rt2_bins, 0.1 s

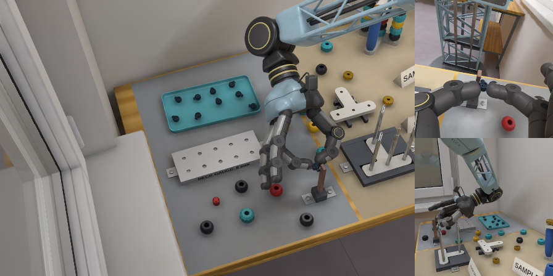R 501 207 873, -91 -7 -40, -14 98 15, 7, tips 0 -17 158, 30 95 176, 0 14 161, -30 95 176. Base. Camera -47 462 1715, 62 -6 -78, -19 -98 -8

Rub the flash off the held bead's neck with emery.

0 128 127 125 128 128 128 255 128 128 128 128 128 128 128 128 128 128 128 128 128 128 128
